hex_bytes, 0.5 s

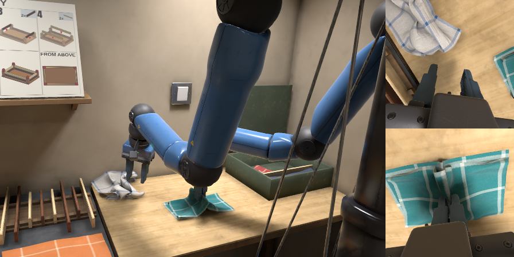R 53 507 1008, 0 100 0, 88 1 47, 7. L -163 447 1004, -10 98 18, 97 14 -21, 40. Base. Camera 549, 1 26 97, 100 -5 0

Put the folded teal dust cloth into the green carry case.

80F80F75481D802800EC8800800800800800800929800800800
